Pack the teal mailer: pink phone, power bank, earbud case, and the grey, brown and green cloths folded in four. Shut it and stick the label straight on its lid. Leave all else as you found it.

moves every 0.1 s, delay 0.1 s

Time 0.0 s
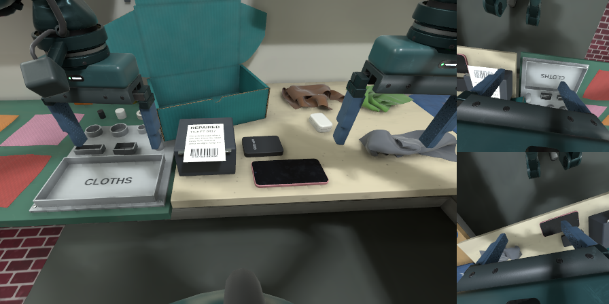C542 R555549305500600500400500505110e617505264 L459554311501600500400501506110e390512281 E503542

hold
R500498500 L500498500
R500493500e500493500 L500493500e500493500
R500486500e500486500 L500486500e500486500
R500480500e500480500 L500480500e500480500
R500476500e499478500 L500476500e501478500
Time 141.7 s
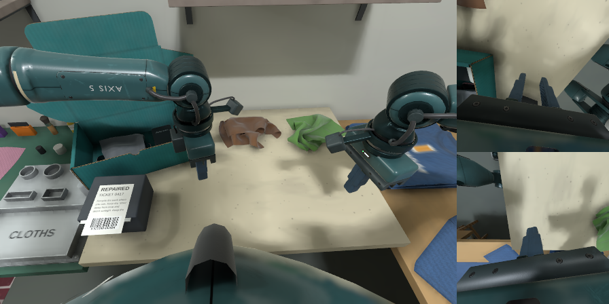C548 R565597307500600500470500595000e627529268 L486597320500600499530499404030e415529299 E497548

B526482500
B536476500
B539474500
R500500501 B534478500
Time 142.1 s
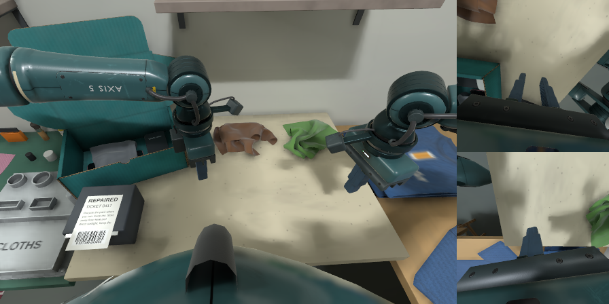C548 R565597307500600500470500595000e627529268 L486597320500600500529500404030e415529299 E497548

B522486500
hold
hold
hold
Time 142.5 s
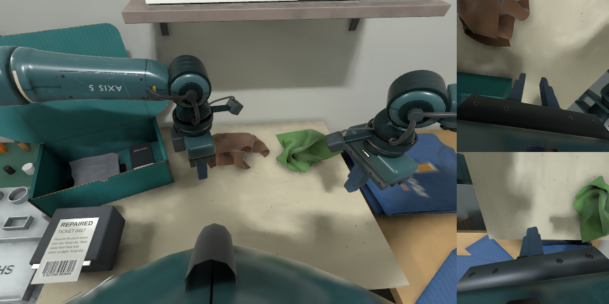C548 R565597307500600499470501595000e627529268 L486597320500600499529499404030e415529298 E497548

hold
hold
hold
hold
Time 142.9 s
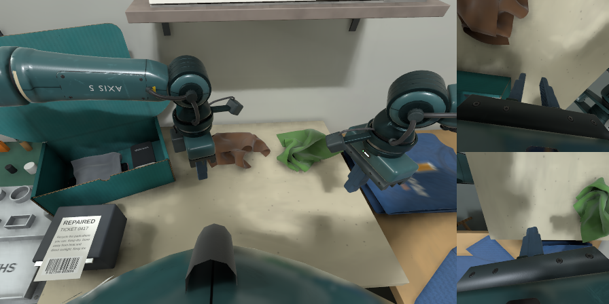C548 R565597307500600500470500595000e627529268 L486597320500600499529499404030e415529299 E497548

L500504505500498500500
L501510511500496500500
L502516517500494500500
L502519521501492500500
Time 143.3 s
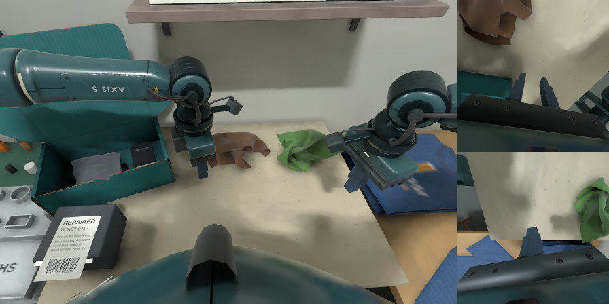C548 R565597307500600500470500595000e627529268 L486599322500600499532499405030e416530299 E497548

L502520524501491500500
L502518526501492500500
L502516528500494500500
L502514529500495500500
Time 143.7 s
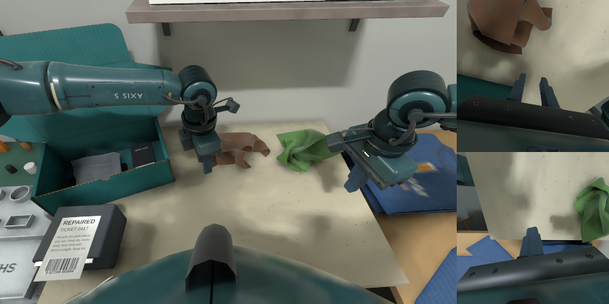C548 R565597307500600500470500595000e627529268 L487607331500600500543500410030e420535301 E497548

L501513528500495500500
L501512526501496500500
L501512520501497500500
L501513512501498500500
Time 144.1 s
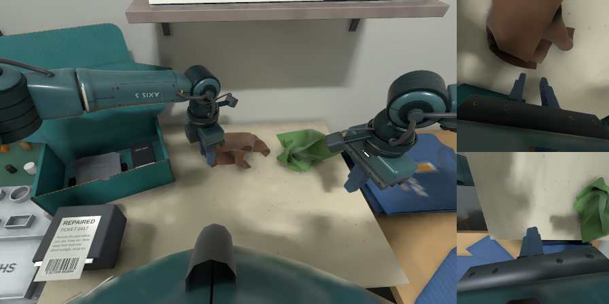C548 R565597307500600500470500595000e627529268 L488613344500600500549500413030e429541303 E497548

L501512505
L500509502
hold
hold
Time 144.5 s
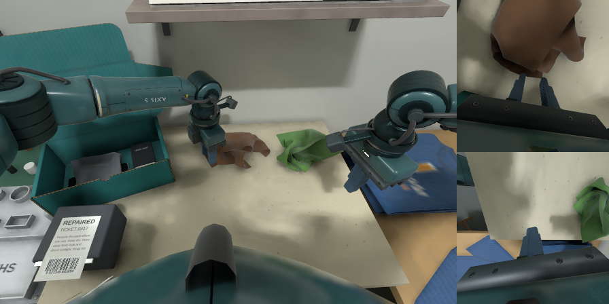C548 R565597307500600500470500595000e627529268 L488617346500600500551500414030e430543303 E497548

hold
L500502500
L500504500
L500506500
L500507501
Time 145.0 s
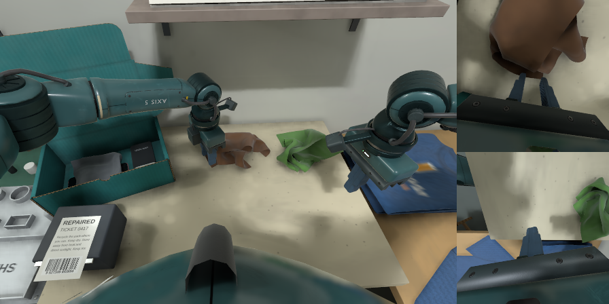C548 R565597307500600500470500595000e627529268 L488619346500600500551500414030e430543303 E497548

L500507501
L500505501
L500502501500500499500
hold
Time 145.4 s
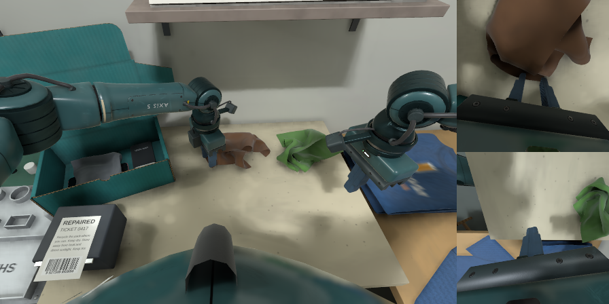C548 R565597307500600500470500595000e627529268 L488621347500600500551500414030e431545303 E497548

hold
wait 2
L500502500
L500503500
L500504500
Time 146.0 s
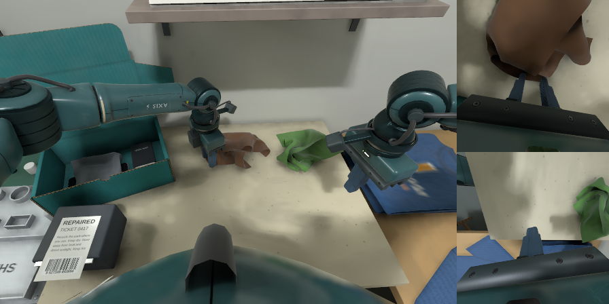C548 R565597307500600500470500595000e627529268 L488621347501600500551500414030e430545303 E497548

L500504500
L500504500
L500504500500500500493
hold
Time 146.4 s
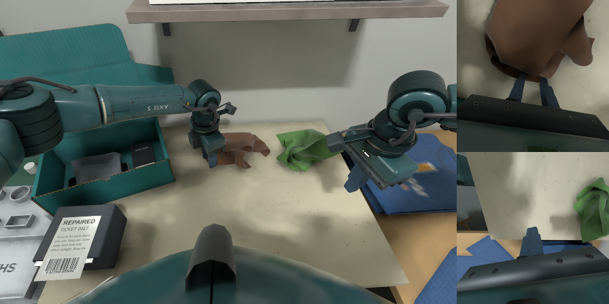C548 R565597307500600500470500595000e627529268 L488622347501600500551500414030e431546303 E497548

hold
hold
L499504500500500501493
hold
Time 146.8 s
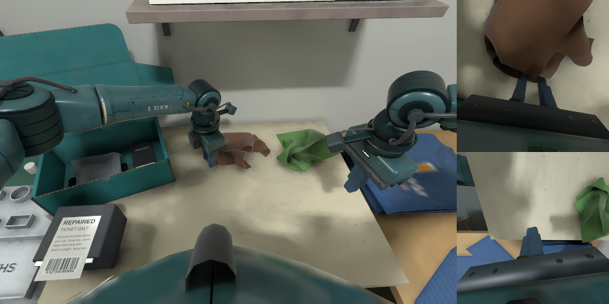C548 R565597307500600500470500595000e627529268 L488622347501600500550500414019e431546303 E497548

hold
hold
L499504500500499500493
hold
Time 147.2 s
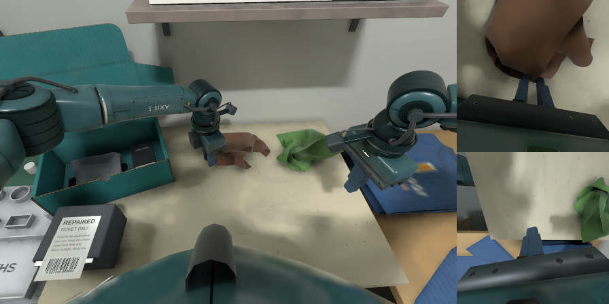C548 R565597307500600500470500595000e627529268 L488622347500600500550500414013e431545303 E497548

L499503500500500500497
hold
L499504500500500500497
hold
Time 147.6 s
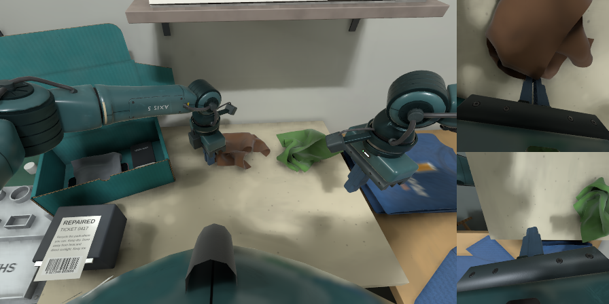C548 R565597307500600500470500595000e627529268 L488622347501600500551500414002e431545303 E497548

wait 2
L498500498
L496498496499501501500
L495495493499502501500
L496491491499502501500
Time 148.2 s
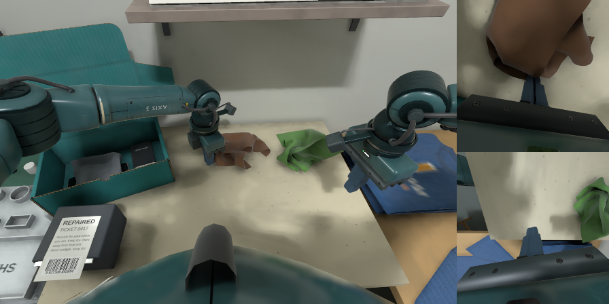C548 R565597307500600500470500595000e627529268 L487621346500600500550500413002e429545302 E497548

L497489488
L498490486
L500491484
L500491482500499500500
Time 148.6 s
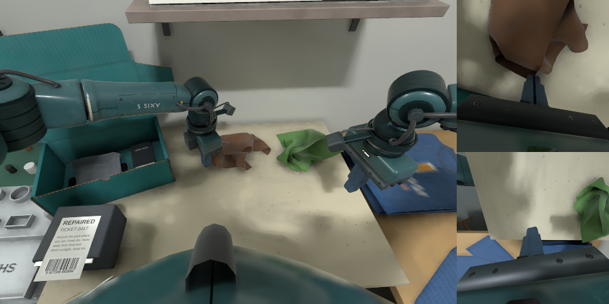C548 R565597307500600500470500595000e627529268 L486617340500600500549500413002e425542302 E497548

L501491481500498500500
L501492481
L501492481499498500500
L501491481500498500500
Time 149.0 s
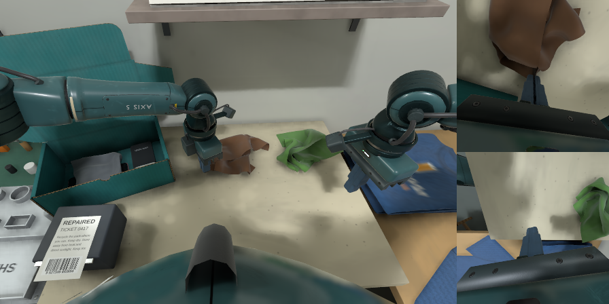C548 R565597307500600500470500595000e627529268 L487614334500600500550500414002e422540301 E497548

L501491480500498500500
L501492481500498500500
L501493485
L501495489
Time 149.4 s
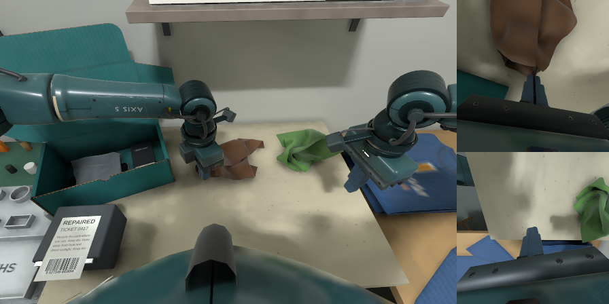C548 R565597307500600500470500595000e627529268 L487610325500600500553500415002e418537300 E497548

hold
L500499498
hold
L500500500
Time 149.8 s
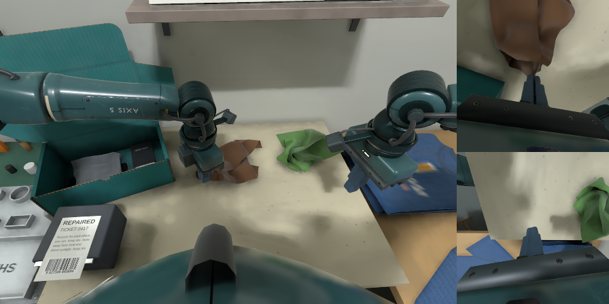C548 R565597307500600500470500595000e627529268 L487609323500600500553500415002e418537300 E497548

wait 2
R497501502500496500500
R494502504500492500500
R491504507500487500500
R489505509500484500500
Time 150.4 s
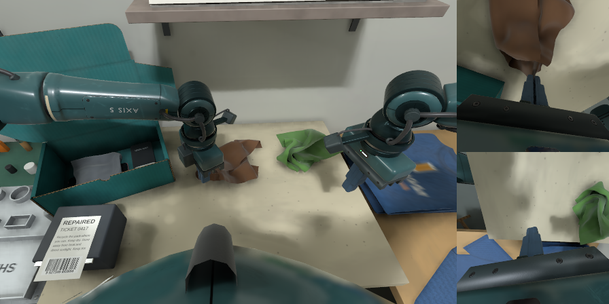C548 R563598308500600500463500593000e625529271 L487609323500600500553500415002e418537300 E497548

R488505511500482500500
R487505510500482500500
R487506510500482500500
R487505510500482501500
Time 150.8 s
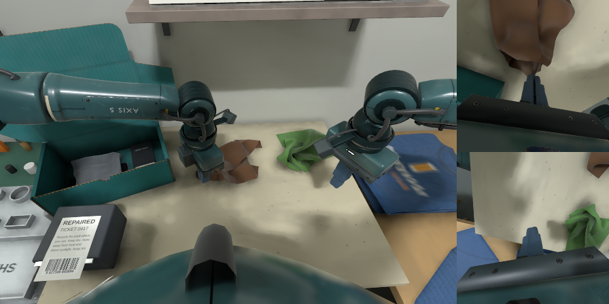C548 R558600312501600500441501580000e621529278 L487609323499600500553500415002e418537300 E497548

R488505511500482501500
R488505510500482500500
R487506510500482500500e487497515
R487505510500482500500
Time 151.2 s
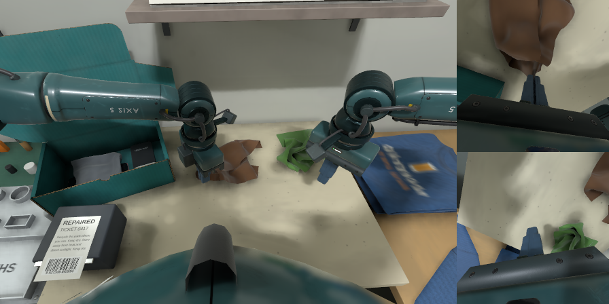C548 R553602317500600500422500562000e616528284 L487609323499600500553500415002e418537300 E497548

R485505512501483501500
R484506514501483502500
R481507516501483502500
R478508518501483503500
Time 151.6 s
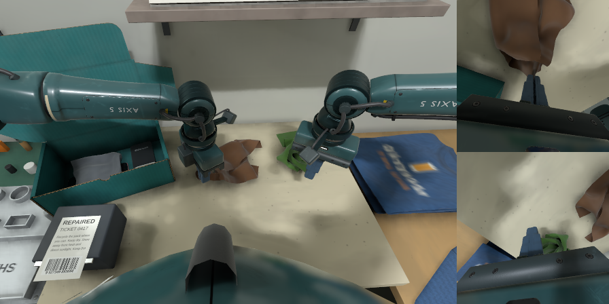C548 R547605322499600500409499540000e610529290 L487609323499600500553500415002e418536300 E497548

R475508521501484504500
R474509523501484505500
R472509524501484505500
R472509524501485505500
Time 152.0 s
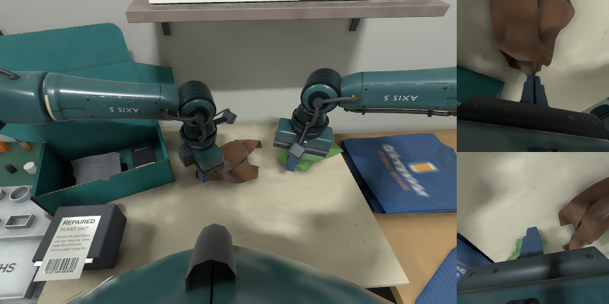C548 R536608331493600500402493518000e602532297 L487609323499600500553500415002e418536300 E497548

R473509522501486505500
R476511519501488504500
R482513513501492503500
R489514508500495502500
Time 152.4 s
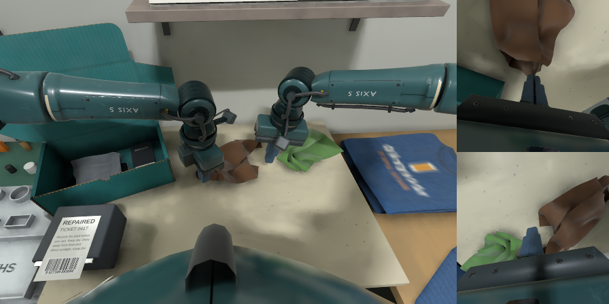C548 R526613340487599499401487499000e593537302 L487609323499600500553500415002e418536300 E497548

R494513503
R497509501
R499505500
hold
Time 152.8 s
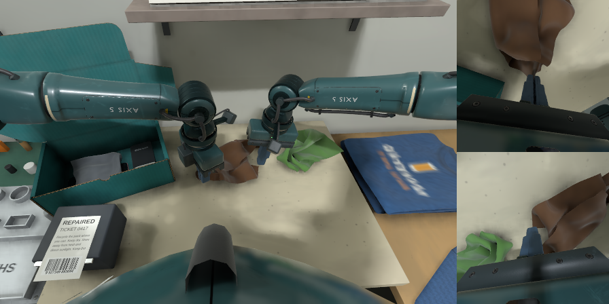C548 R523617341486599499401486496000e591539303 L487609323500600500553500415002e418536300 E497548

hold
R500500500
hold
R499501500501501498500
R498503500501501497500
R497504500501502495500
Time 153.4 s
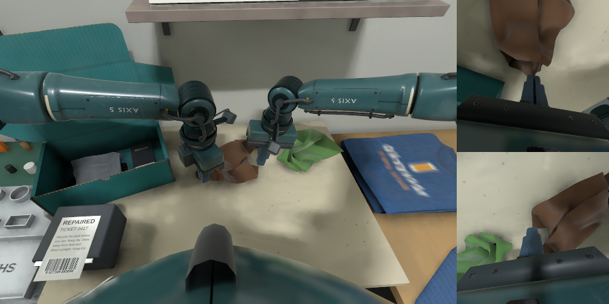C548 R523618341487599500401487496000e590539304 L487609323499600500553500415002e418537300 E497548

R497505500500502494500e486496506
R496506499500502494500
R496506499500501495500
R498506499500501497500
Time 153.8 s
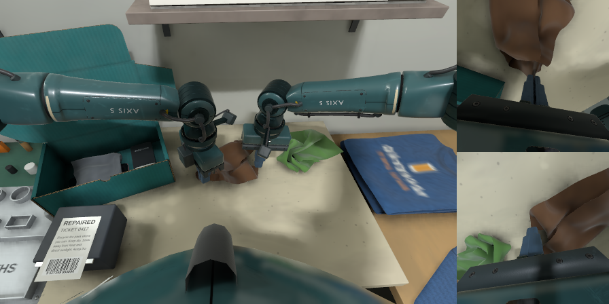C548 R522621341495600500400495499000e584539306 L487610323500600500553500415002e418537300 E497548

R498504500
hold
hold
R500500500
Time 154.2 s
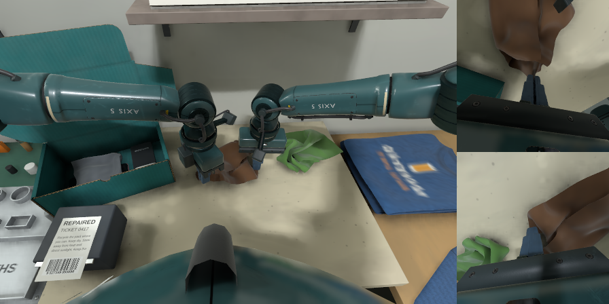C548 R521622341497600500400497499000e583539306 L487610323500600500553500415002e418537300 E497548

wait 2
R500501500
R500502500
R500502500
R500502500
R500502500
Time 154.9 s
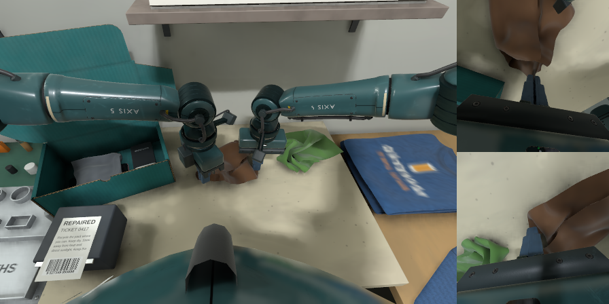C548 R521623341497600500400497499000e583540306 L487610323500600500553500415002e418537300 E497548

hold
R500501500
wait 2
L501501497500498500500
R500501500 L503501492500497500500
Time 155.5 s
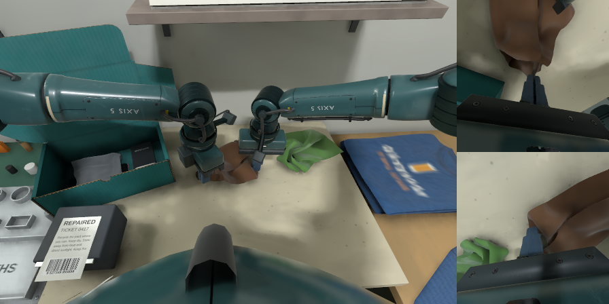C548 R521623341497600500400497499000e583540306 L487610323500600500553500415002e418537300 E497548

R500502500 L505502488500496500500
L506503485500496500500
L506503483500495500500
L506503482500495500500
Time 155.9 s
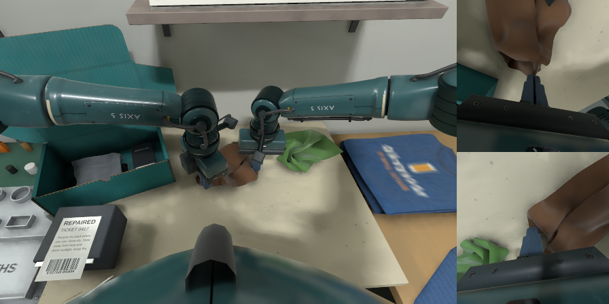C548 R521623341497600500400497500000e583540306 L489611317499600500558500419002e418537300 E497548

L506503483500494500500
L506504484500494500500
L505503484499495500500
L505503485500495500500
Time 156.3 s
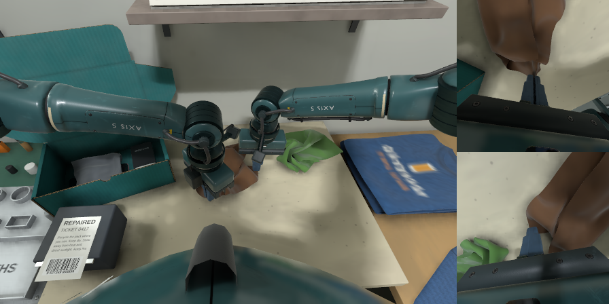C548 R521623341497600500400497500000e583540306 L492612310499600500565500424002e420539300 E497548

L505503487500495500500
L505503489500495500500
L505502490500495500500
L504502491500495500500
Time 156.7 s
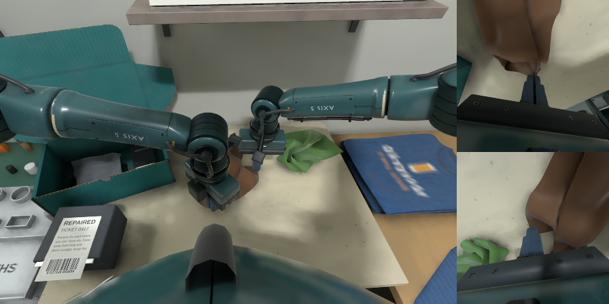C548 R521623341497600500400497499000e583540306 L493613305500600500569500428002e421539301 E497548

L504503492500495500500
L504503493500495500500
L504503492500495500500
L504502492500495500500
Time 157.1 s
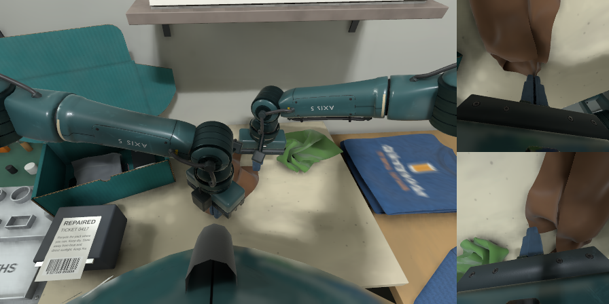C548 R521623341497600500400497499000e583540306 L495614301499600500575500434002e423541301 E497548

L504502492500495500500e503500501
L504502493500496499500e505500501
L504503493500496499500e504501501
L504503492500495500500
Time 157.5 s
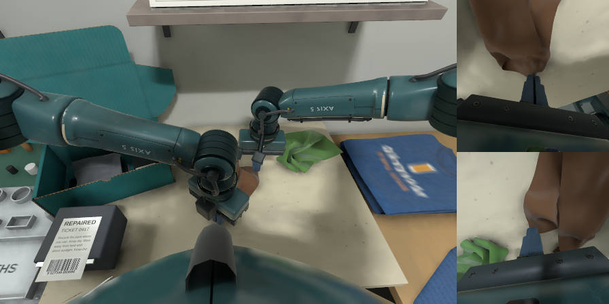C548 R521623341497600500400497499000e583540306 L497615298500600500579500439002e424541302 E497548

R500501500 L505502492500495500500
L504502492500495500500
L503502494500496500500
L502502496500497500500
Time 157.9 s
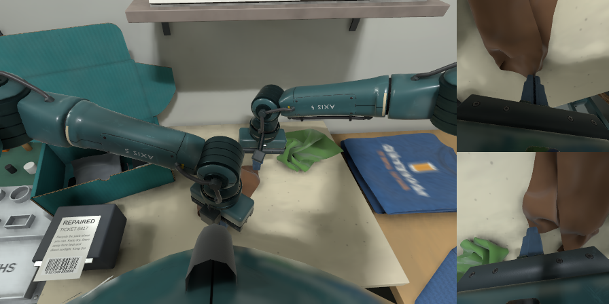C548 R521623341497600500400497499000e583540306 L499615295500600500583500445002e426542302 E497548

R500502500
hold
L500500500
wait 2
L500500500
L500500499500499500500
R500501500 L501501497
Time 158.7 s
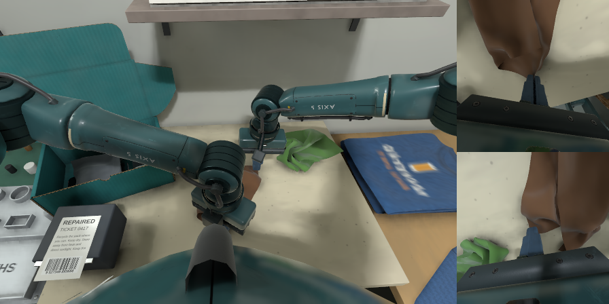C548 R521623341497600500400497500000e583540306 L499616294500600500584500447002e427542302 E497548

L501501496500498500500
L501501496500498500500
R500502500 L500501496500498500500
L500502496500498500500
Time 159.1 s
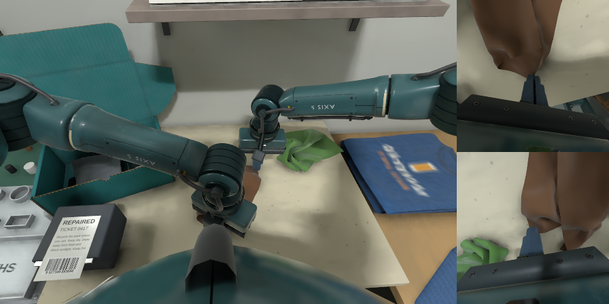C548 R521623341497600500400497499000e583540306 L500616292500600500586500449002e427542302 E497548

L500502496500498500500
R500501500 L501501496499498500500
L501501495499498500500
R500502500 L501501496500498500500
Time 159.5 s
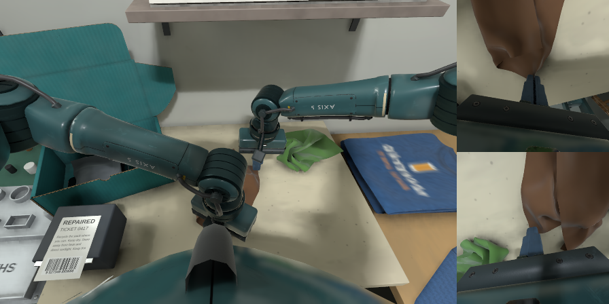C548 R521623341497600500400497499000e583540306 L500616291500600500587500451002e427543302 E497548

L500501496
L500501497500498500500
R500501500 L500501498
hold
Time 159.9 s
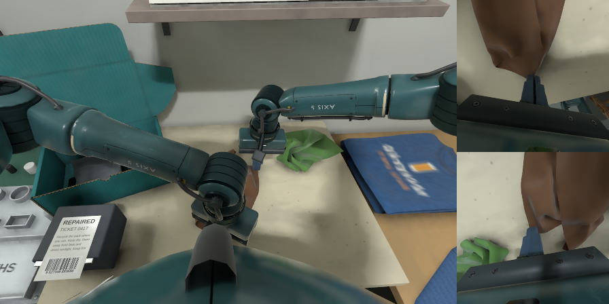C548 R521623341497600500400497499000e583540306 L500617289500600500589500454002e428544302 E497548

R500502500
hold
L500500500
R500501500
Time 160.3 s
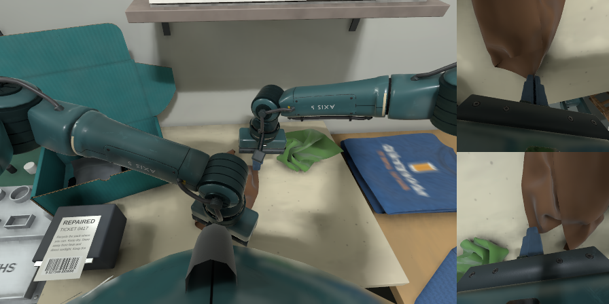C548 R521623341497600500400497499000e583540306 L500617289500600500589500454002e428544302 E497548

R500500500
R500498500500499499500
R500495500500498499530
R498492500500497498500
R495491499500496498500
R491494498500496499500
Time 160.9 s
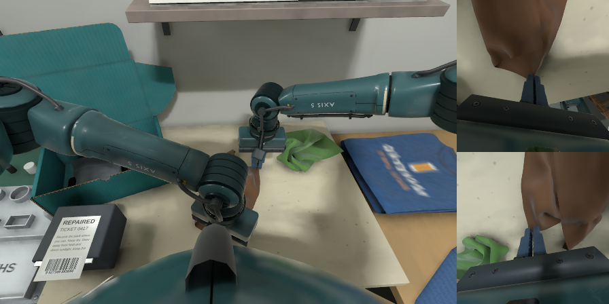C548 R520620341499600500400499496013e582538307 L500617289500600500589500454002e428544302 E497548

R490497498500496499500
R492499499500497500500
R493499500500498500500
hold
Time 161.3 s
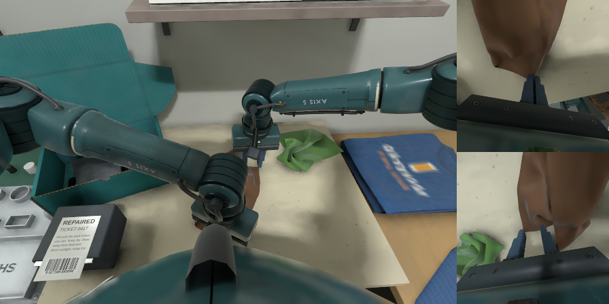C548 R517619340500600500400500492030e580538307 L500617289500600500589500454002e428544302 E497548

hold
hold
R500502500
R500503499
R500505499
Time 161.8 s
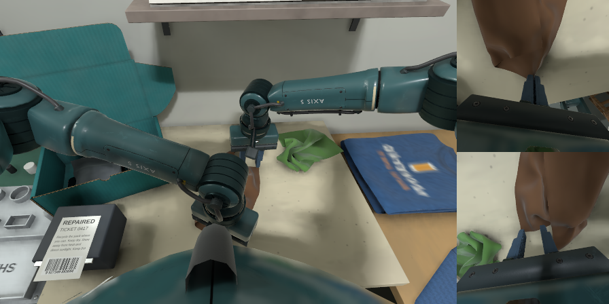C548 R516619340500600500400500491030e579538308 L500617289500600500589500454002e428544302 E497548

R500505499
R500505500
R500504500
hold
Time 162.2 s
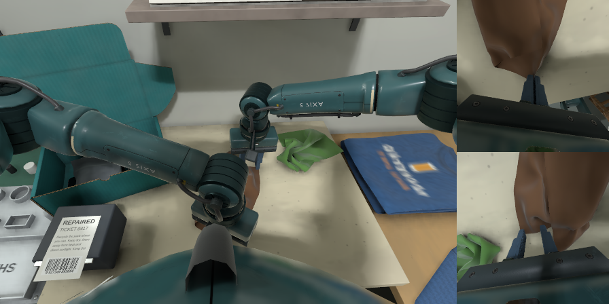C548 R516621340500600500400500491030e579539308 L500617289500600500589500454002e428544302 E497548

hold
hold
R500501500
R500502500
R500503500
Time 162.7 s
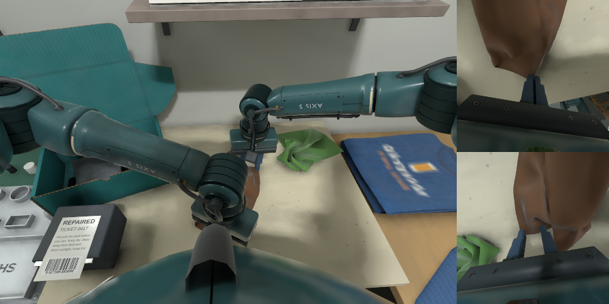C548 R516622340500600500400500491030e579540308 L500617289500600500589500454002e428544302 E497548

R500504500
R500504500
R500504500
R500504500500499500493
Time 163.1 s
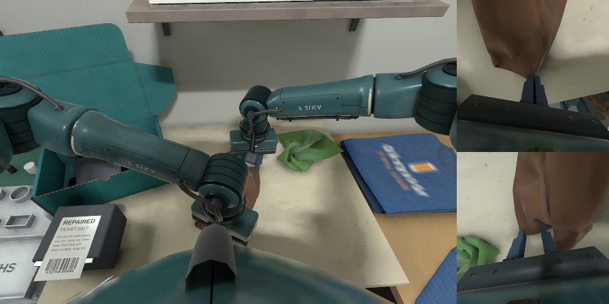C548 R516623340500600500400500491030e578540308 L500617289500600500589500454002e428544302 E497548

hold
R500504500500500500493
hold
R501503499500500500493
